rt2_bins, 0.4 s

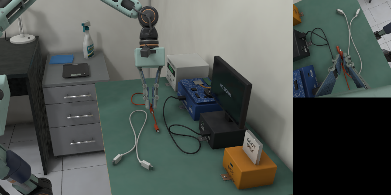R 557 -69 79, -7 -37 -92, -98 19 0, 9. Base. Camera 272 -929 587, 26 84 -47, 96 -30 1

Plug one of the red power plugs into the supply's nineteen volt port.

0 145 164 142 127 129 185 255 128 128 128
